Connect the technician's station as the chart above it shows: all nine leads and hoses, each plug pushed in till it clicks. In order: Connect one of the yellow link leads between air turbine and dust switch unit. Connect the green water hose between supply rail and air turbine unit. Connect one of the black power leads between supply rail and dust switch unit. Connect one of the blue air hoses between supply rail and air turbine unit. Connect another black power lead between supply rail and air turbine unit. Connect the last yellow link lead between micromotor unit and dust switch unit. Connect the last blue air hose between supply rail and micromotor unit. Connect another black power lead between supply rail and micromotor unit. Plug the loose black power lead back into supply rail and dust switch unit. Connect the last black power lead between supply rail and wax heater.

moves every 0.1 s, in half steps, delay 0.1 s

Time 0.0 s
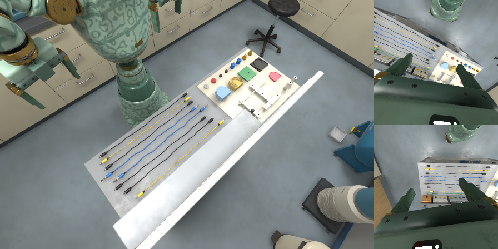C565 R414609319500600499556501583110e352555357 L485606391500600501555499583110e498561461

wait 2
L498500498498500502500
L496502496496500504500
L493506492494500506500e506504504
R500498502 L491508491493498509500e506502506
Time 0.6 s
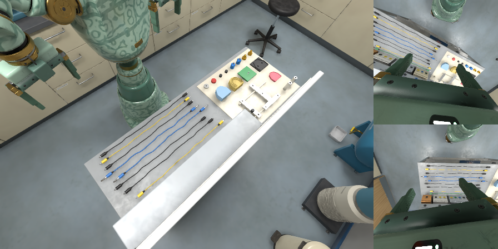C565 R414609319500600499556501583110e352555357 L484607391497600499555503583110e499561462

L489508487489498511500e509502507
L485510483487498515500e513506509
L480510479483496519500e517508509
L476508476482492523500e519508513
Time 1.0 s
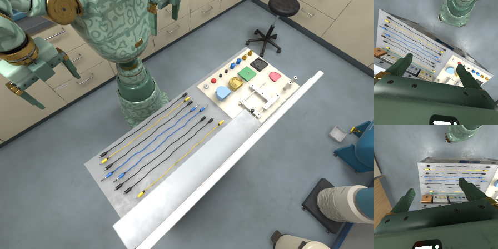C565 R414609319500600499556501583110e352555357 L481609387487599490553516584110e502562463

L472506472480490528500e521510512
L468502470478488532500e523514514
L465498466477484536500e525516516
L465490464475478542500e525514518
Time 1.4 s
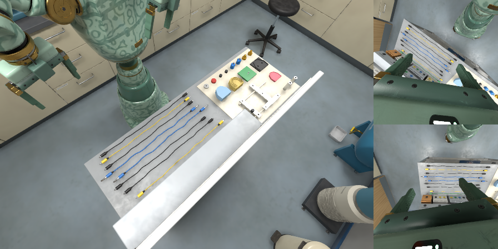C565 R414609319500600499556501583110e352555357 L475610381469591474540538584110e506565466

L465482462475474548500e528518520
L469474460476468552500e530522522
L477466458478464556500e530524522
L489458457478460560500e530524522
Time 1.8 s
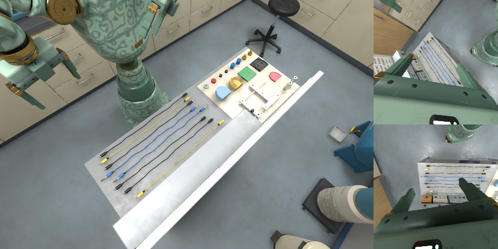C565 R414609319500600499556501583110e352555357 L469605372448570451504559581110e511569470

L503452458481454566500e530524528
L519450460483448569500e530526530
L541454463487444573500e530528532
L562460467490440575500e528526532
